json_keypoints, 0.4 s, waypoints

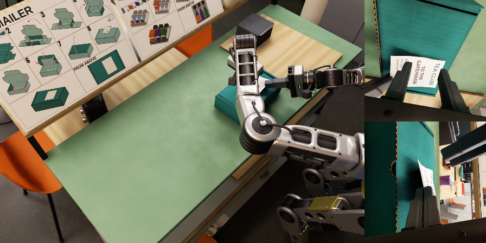R 447 14 95, 83 41 -37, 34 16 93, 0. L 510 78 124, 2 -31 -95, 100 -6 4, 40. Base. Camera 183 797 925, 38 -44 -81, -76 -65 0
{"right": {"points": [347.0, -35.5, 139.8, 443.3, 12.2, 85.5, 450.1, 15.5, 104.2]}, "left": {"points": [507.9, 114.3, 237.8, 539.8, 75.8, 124.6, 479.8, 79.5, 122.5]}, "base": [0.0, 0.0, 0.000]}

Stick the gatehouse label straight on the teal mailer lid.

{"right": {"points": [344.1, -36.6, 124.8, 440.6, 11.1, 70.7, 447.3, 14.4, 89.2]}, "left": {"points": [504.3, 82.8, 210.3, 536.3, 44.3, 97.2, 476.3, 47.9, 95.0]}, "base": [0.1, 0.1, 0.000]}
